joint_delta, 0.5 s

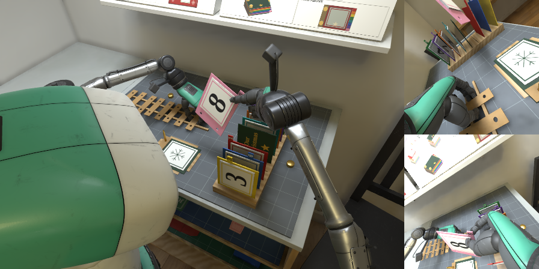R joints 90 20 -57 102 -109 65 -80, 507 154 249, -25 85 -47, 95 10 -31, 0, tips 16 40 124, 17 55 125, 6 45 63, -10 43 56, -22 42 51. L joints 69 78 -56 90 115 -70 -60, 515 377 20, 0 0 -100, -43 90 0, 20, tips 15 -30 124, 23 -64 125, 7 -64 125, -10 -40 63, -21 -39 57. Torso joints 159. Base. Camera 142 -237 667, 38 59 -71, 81 -59 -6

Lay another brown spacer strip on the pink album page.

R491434474542394545824500t502511496i502489496m500499500r500500500l500500500 L497598526559562473488485t501488497i499505499m499505498r500500495l500499497 B500500500
